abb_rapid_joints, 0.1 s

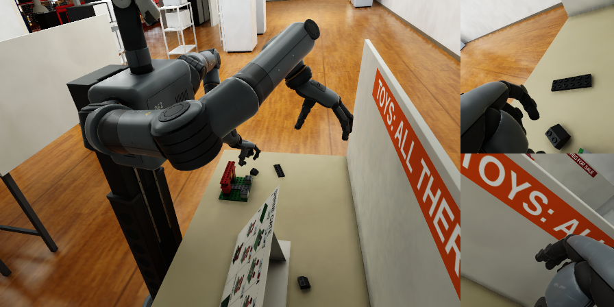R joints 94 42 -63 95 -114 91 -109, 537 51 1239, 0 0 -100, 100 0 0, 96, tips 17 -13 122, 29 106 123, 6 107 125, -18 107 121. L joints -34 84 -50 134 -14 -76 149, 203 383 843, 0 -1 -100, -39 -92 1, 26, tips 17 -17 107, 27 -75 109, 6 -43 75, -13 -40 66. Torso joints 767. Base. Camera 590 -631 1606, -36 76 -55, 92 37 -9
T_ROB_R: MoveAbsJ [94.0,41.9,-62.6,94.9,-113.5,90.6,-109.4], vmax, fine, tool0;
T_ROB_R: g_MoveTo 96.0;
T_ROB_R: Set_thumb [16.8,-12.7,121.9];
T_ROB_R: Set_index [29.1,106.0,123.5];
T_ROB_R: Set_middle [5.6,107.0,124.6];
T_ROB_R: Set_ring [-18.0,106.8,121.1];
T_ROB_L: MoveAbsJ [-33.5,84.1,-49.6,134.0,-13.8,-76.4,148.6], vmax, fine, tool0;
T_ROB_L: g_MoveTo 25.6;
T_ROB_L: Set_thumb [17.1,-17.2,107.2];
T_ROB_L: Set_index [26.5,-75.1,109.4];
T_ROB_L: Set_middle [5.6,-43.4,75.0];
T_ROB_L: Set_ring [-13.1,-40.2,66.5];
Set_torso [767.1];
Set_base [0.0,0.0,0.0];

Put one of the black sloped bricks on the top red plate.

T_ROB_R: MoveAbsJ [93.9,41.9,-62.7,95.0,-113.6,90.6,-109.3], vmax, fine, tool0;
T_ROB_L: MoveAbsJ [-30.5,75.4,-48.5,129.4,-7.2,-81.8,150.5], vmax, fine, tool0;
T_ROB_L: g_MoveTo 25.3;
T_ROB_L: Set_thumb [17.2,-17.0,107.7];
T_ROB_L: Set_index [26.3,-75.2,109.3];
T_ROB_L: Set_middle [5.6,-43.3,74.6];
T_ROB_L: Set_ring [-13.2,-40.0,66.5];
Set_base [-0.1,0.0,0.0];
